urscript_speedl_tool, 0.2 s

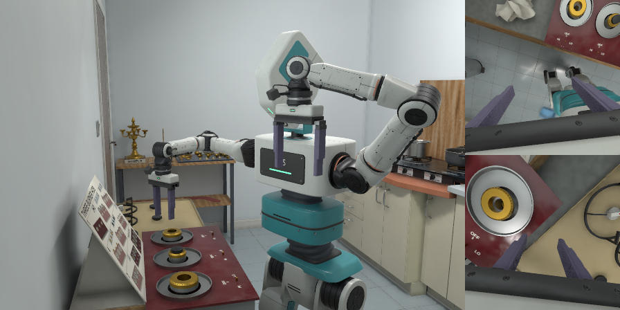R -272 513 1548, 0 100 0, -78 0 63, 68. L 173 223 1064, 0 100 -1, -63 1 78, 128. Base. Camera 638, 0 18 98, 100 1 0

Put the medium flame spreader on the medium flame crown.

speedl(in_tool([-0.128, 0.192, 0.044, 0.00, 0.00, 0.00]), a=5) # right
rq_move(120) # right
speedl(in_tool([0.000, 0.000, 0.000, 0.00, 0.00, 0.00]), a=5) # left
rq_move(0) # left
set_base([0.000, 0.000, 0.00])
